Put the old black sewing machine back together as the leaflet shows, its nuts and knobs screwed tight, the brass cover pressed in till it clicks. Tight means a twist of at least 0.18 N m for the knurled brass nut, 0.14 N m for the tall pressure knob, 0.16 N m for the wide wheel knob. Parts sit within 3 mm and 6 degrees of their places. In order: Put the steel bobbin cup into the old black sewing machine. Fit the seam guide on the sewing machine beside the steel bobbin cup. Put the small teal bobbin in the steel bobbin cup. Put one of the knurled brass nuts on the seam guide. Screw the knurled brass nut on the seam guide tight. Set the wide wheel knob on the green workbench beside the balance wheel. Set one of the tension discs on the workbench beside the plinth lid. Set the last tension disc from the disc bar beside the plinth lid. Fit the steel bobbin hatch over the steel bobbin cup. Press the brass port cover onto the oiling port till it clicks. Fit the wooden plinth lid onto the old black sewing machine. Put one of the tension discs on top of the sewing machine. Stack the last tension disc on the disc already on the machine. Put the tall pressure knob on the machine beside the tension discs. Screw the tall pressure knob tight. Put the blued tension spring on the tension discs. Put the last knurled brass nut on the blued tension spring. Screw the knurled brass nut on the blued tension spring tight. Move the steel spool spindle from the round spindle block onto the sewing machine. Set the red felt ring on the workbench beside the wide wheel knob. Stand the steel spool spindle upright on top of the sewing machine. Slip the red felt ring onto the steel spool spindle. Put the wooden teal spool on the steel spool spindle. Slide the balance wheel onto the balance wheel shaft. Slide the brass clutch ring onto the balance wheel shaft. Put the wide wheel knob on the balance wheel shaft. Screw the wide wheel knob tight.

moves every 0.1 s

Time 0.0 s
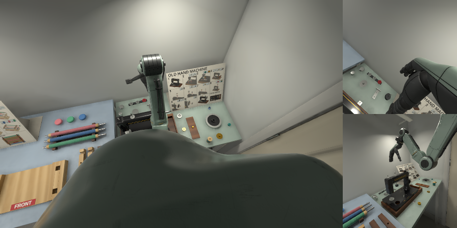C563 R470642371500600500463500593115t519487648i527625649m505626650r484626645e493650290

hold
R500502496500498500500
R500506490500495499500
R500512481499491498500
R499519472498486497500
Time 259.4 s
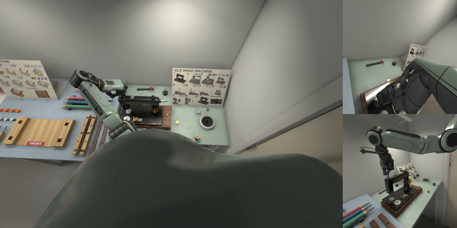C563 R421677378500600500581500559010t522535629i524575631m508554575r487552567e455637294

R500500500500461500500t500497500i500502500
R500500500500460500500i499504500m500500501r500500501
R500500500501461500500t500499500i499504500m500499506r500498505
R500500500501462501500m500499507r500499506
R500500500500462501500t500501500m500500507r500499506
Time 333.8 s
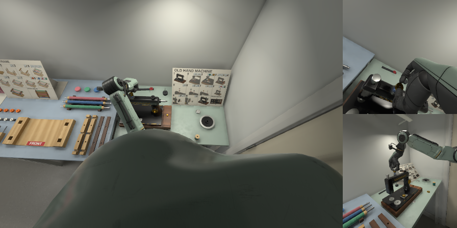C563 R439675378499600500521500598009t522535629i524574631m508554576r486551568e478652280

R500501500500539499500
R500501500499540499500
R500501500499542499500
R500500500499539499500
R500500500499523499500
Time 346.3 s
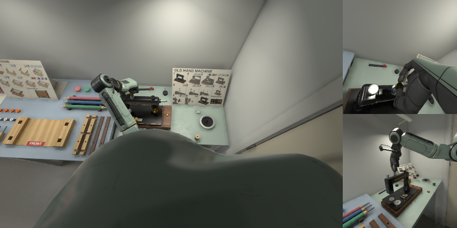C563 R439675378500600500557500582008t520537629i529573631m508554576r486552568e471648285

R500501500500490500500t500498500
R499501501500477500500i501502500
R499500501500468500500t500497500i500504500m500500501r500500501
R500500499500478500500t501497500i499505500m500499503r500499503
R501499499501492501500t501499500i497504500m500499507r500499506
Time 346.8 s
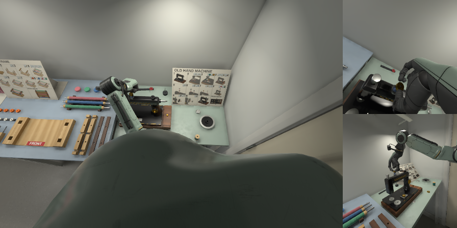C563 R439675378501600499524500597015t520532629i529579631m508554578r486551570e477652281

Rt502500500i497502500m500500507r500499506
Ri496500499m500500507r500499506
Rt501501500i497500499m500499506r500498505
Rm500499505r500499504
Rt500504500i499496500r500499503
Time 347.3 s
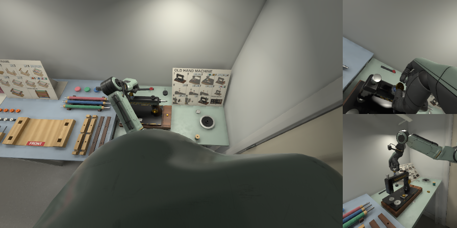C563 R439675378500600500523500597013t522533629i524579630m508552589r486549579e478652280

R501500501499501500500t501505500i500495500
R501500501499502500500t500504500i500495500
R500499501500502500500t500501500i500495500
R500500501500503500500t500498499i500499500
R500500500500504500500t501503497i501496497m500500499r500500498
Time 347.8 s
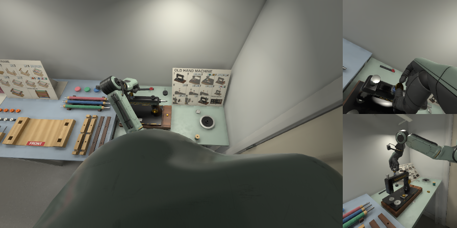C563 R439675378500600499528501596009t522535629i524574631m508552589r486548580e477652281

R500500500500507500500t501503498i501498498m500500497r500501497
R500500500500511500500t500504499i500496499
R500500500500513500500t501504499m500500497r500500498
R501500500500514500500t501505498i501494498r500500498
R501500499500515500500m500500498r500500498
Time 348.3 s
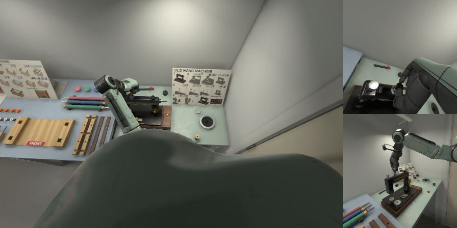C563 R440675378500600500548501588008t521536629i524574631m508553585r486549576e474650283

R501501499500515500500
R501501499500511499500t503507497i501492496m500500498r500501498
hold
hold
R502501499500508500500t505509496i501490495m500500498r500500499
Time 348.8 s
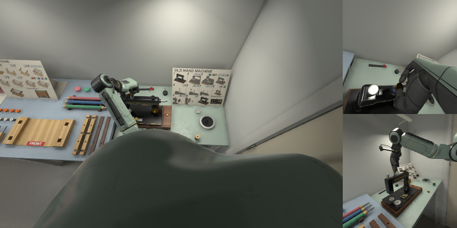C563 R440675378500600500560500580008t519536629i524574631m508553583r486550573e471649285

R502501498500516500500
R502501498500518500500
R502501498499518500500t505510496i501489495m500500499r500500498
R502501497499519500500t506511495i501488494m500501498
R502501497500518499500
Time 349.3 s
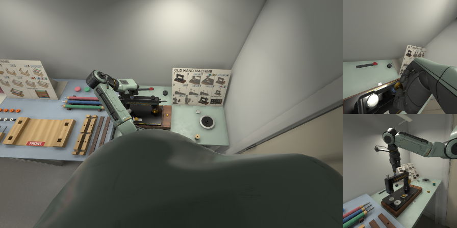C563 R440675377500600500583500556009t520536629i524574630m508553580r486550571e466644290

R500501499500511499500t505513494i502488494r500501499
hold
hold
R499501502500499500500t504511496i502490496m500500499r500500499
R498501503500497500500t501504499i500497499r500499500
R498501503500494500500t500499500i500501500m500500501
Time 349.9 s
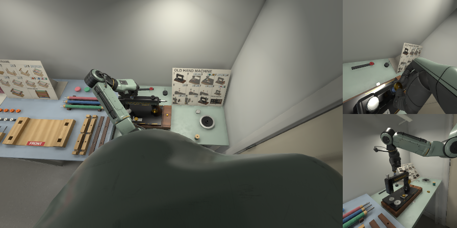C563 R440675377501600500585500552008t520536629i524573631m508554579r486550570e464643292

R498501503500490501500m500500501r500500501
R498501503499477501500t500498500i500501500
R499501502499464500500t500498500i500501500
R501500500500459500500t500496500i499503500
R501499499501459501500
